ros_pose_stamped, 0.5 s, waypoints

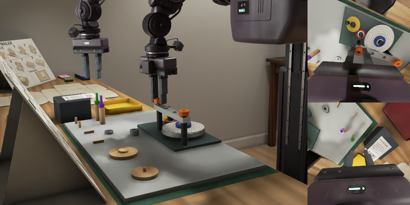R 555 -297 163, 0 0 -100, 71 -70 0, 32. L 435 -31 115, 0 0 -100, -26 97 0, 26. Base. Camera 862 902 342, -39 -89 -23, -91 41 -3
right_pose: {position: {x: 0.5549, y: -0.2971, z: 0.1631}, orientation: {x: 0.923, y: 0.385, z: 0.000, w: 0.000}}
right_gripper: {position: 0.0322}
left_pose: {position: {x: 0.4354, y: -0.0313, z: 0.1152}, orientation: {x: 0.131, y: -0.991, z: 0.000, w: 0.000}}
left_gripper: {position: 0.0261}
base: {forward: 0.0000, left: 0.0000, turn_left: 0.000}

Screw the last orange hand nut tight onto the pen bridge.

right_pose: {position: {x: 0.5551, y: -0.2971, z: 0.1629}, orientation: {x: 0.923, y: 0.385, z: 0.000, w: 0.001}}
left_pose: {position: {x: 0.4367, y: -0.0313, z: 0.1155}, orientation: {x: -0.429, y: -0.903, z: 0.000, w: -0.003}}
left_gripper: {position: 0.0161}
base: {forward: -0.0002, left: -0.0001, turn_left: 0.000}
